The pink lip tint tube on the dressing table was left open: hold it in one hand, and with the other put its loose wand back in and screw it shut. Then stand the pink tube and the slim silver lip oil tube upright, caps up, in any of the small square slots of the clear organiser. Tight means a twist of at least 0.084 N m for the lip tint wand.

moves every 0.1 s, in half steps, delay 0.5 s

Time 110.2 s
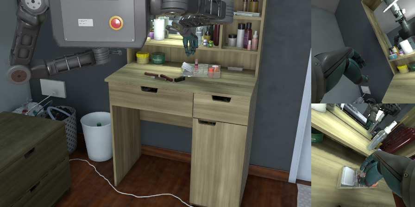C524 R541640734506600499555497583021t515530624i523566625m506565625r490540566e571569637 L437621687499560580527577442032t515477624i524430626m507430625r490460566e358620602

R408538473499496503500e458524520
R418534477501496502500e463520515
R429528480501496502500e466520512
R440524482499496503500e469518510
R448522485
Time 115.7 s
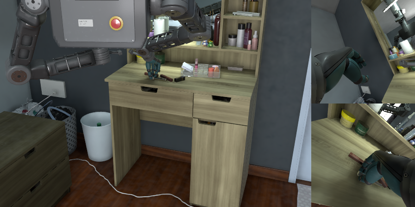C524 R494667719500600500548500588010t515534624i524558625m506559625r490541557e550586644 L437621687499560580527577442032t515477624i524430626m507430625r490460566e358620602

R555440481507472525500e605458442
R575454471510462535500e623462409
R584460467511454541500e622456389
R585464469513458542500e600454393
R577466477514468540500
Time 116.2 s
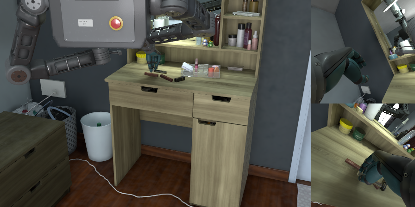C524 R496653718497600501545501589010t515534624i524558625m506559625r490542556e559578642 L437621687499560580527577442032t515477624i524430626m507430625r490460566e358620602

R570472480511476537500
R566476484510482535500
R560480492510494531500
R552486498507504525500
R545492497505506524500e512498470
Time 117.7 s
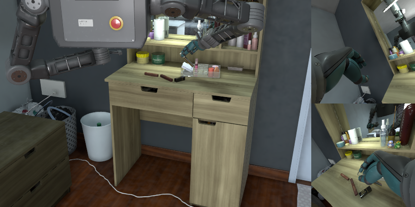C524 R539633710427565520521493598010t515534624i524558625m506559625r490543556e593570596 L437621687499560580527577442032t515477624i524430626m507430625r490460566e358620602

R535508519524560522500e422622451
R532508520525562519500e398628462
R526506523525560519500e375628479
R525506526524560518500
R523506525523558516500
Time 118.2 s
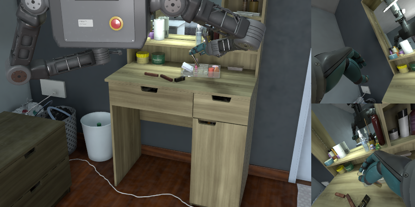C524 R551631714427544552553490584010t515534624i524558625m506559625r490543556e587589584 L437621687499560580527577442032t515477624i524430626m507430625r490460566e358620602

R518504525521554517500
R514502524518548516500
R512500525517542512500e398530550
R510498522515536508500e447510547
R510498517512530507500e484500541
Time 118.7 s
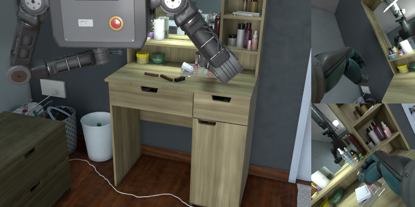C524 R561633721459520589589489544010t515534624i524558625m506559625r490543556e556619579 L437621687499560580527577442032t515477624i524430626m507430625r490460566e358620602

R510498513510524506500e497496532
R507500510507518506500e499496527
R503498505506510504500 L500500500
R499500503
hold
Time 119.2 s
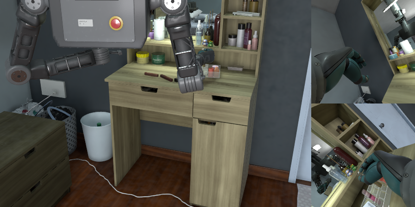C524 R567634726493505600600497507010t515534624i524558625m506559625r490543556e535626589 L437621687499560580527577442032t515477624i524430626m507430625r490460566e358620602

hold
hold
R505504502503500501500
R512508503504500500500
R512512501504500500500
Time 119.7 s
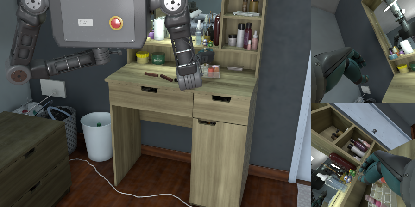C524 R568633727504500600600500496010t515534624i524558625m506559625r490543556e535625593 L437621687499560580527577442032t515477624i524430626m507430625r490460566e358620602

R504514500
R500522500
R498526501
R500528500
R502524499
R502520499
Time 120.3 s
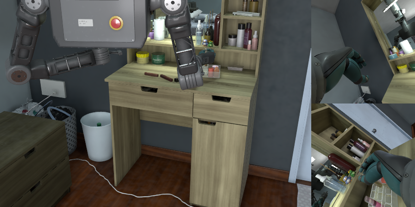C524 R570635728504497600600501496010t515534624i524558625m506559625r490543556e536625594 L438621687499560580527577442032t515477624i524430626m507430625r490460566e358620602

R500514500
R498510501
R500510500
R500510500
R500508500
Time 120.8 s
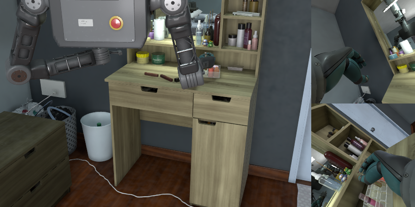C524 R570641728504497600600501496010t515534624i524558625m506559625r490543556e537624595 L437621687499560580527577442032t515477624i524430626m507430625r490460566e358620602

R500504500
hold
R500502500
hold
hold
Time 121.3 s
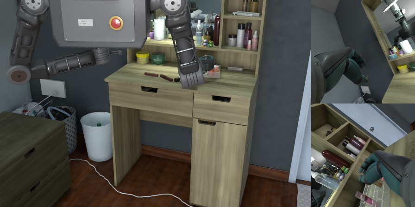C524 R570644728504497600600501496010t515534624i524558625m506559625r490543556e537624596 L437621687499560580527577442032t515477624i524430626m507430625r490460566e358620602

hold
R500508500
R500516500
R500520500
R500516500
R502512499
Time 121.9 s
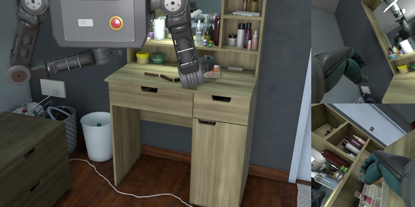C524 R570644728504497600600501496010t515534624i524558625m506559625r490543556e537624596 L437621687499560580527577442032t515477624i524430626m507430625r490460566e358620602

R500510500
R500508500
R500506500
R500504500t502521492i498489496r500501500
hold
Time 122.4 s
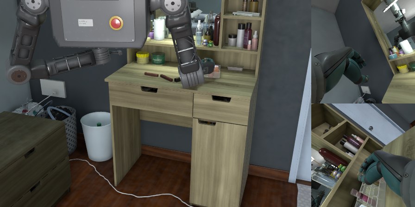C524 R570648728504497600600501496010t515534624i524558625m506559625r490543556e537624597 L437621687499560580527577442032t515477624i524430626m507430625r490460566e358620602

hold
hold
R500500500t501516495i498491497m500492497
Rt500505499i499497499m500497499
Rt500499500i500501500m500501500
Rt500497500i500503500m500503500
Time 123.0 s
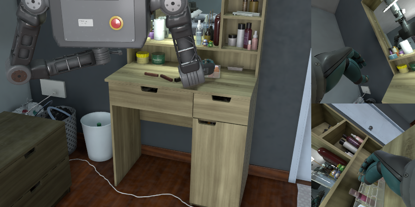C524 R570649728504497600600501496010t516534624i523558625m506559625r490544556e537624598 L438621687499560580527577442032t515477624i524430626m507430625r490460566e358620602

Rt500496500i500505500m500505500
Rt500493500i500509500m500509500r500498504
Ri501507500m500506500r500497506
Rr500497507
Rt500499500i500501500r500499506
Rr500500504
hold
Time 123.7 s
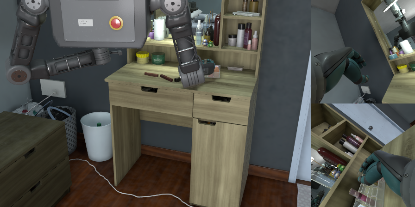C524 R570649728504497600600501496018t515530624i523563625m507563625r490543556e537624598 L437621687499560580527577442032t515477624i524430626m507430625r490460566e358620602

Rr500500501
hold
hold
R499500489
R499498478
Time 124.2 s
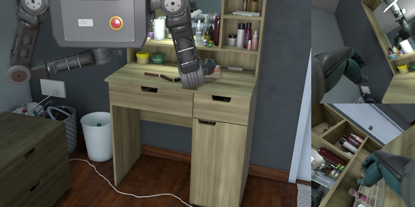C524 R570649728504497600600501496028t515525624i524568625m507568625r490540565e537624598 L437621687499560580527577442032t515477624i524430626m507430625r490460566e358620602

R499496465
R497492457
R497484451
R498472448e506506438
R499460447
R498452450
R498454454
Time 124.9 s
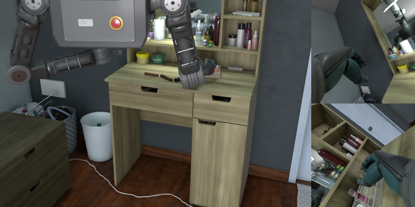C524 R570649723504497600600501496028t515525624i523568625m507568625r490540566e537625591 L437621687499560580527577442032t515477624i524430626m507430625r490460566e358620602

R497460461
R499468470
R499476478
R498486487
hold
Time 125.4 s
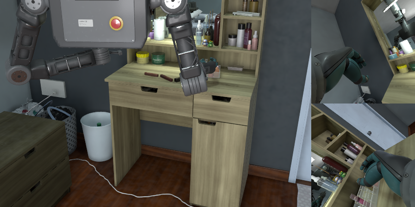C524 R570640710504498600600501496028t515525624i523568625m507568625r490540566e537626575 L438621687499560580527577442032t515477624i524430626m507430625r490460566e358620602

hold
hold
hold
hold
hold
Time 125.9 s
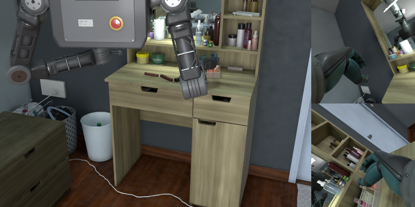C524 R569634704504497600600501496028t515525624i523568625m507568625r490540566e537625569 L437621687499560580527577442032t515477624i524430626m507430625r490460566e358620602

hold
hold
hold
hold
hold
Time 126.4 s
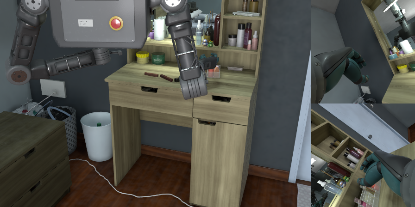C524 R569634704504497600600501496028t515525624i523568625m507568625r490540566e537625570 L437621687499560580527577442032t515477624i524430626m507430625r490460566e358620602

hold
hold
hold
hold
hold
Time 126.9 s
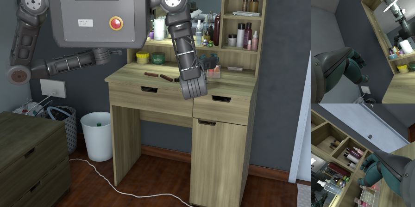C524 R569634704504497600600501496028t515525624i523568625m507568625r490540566e537625570 L437621687499560580527577442032t515477624i524430626m507430625r490460566e358620602

done
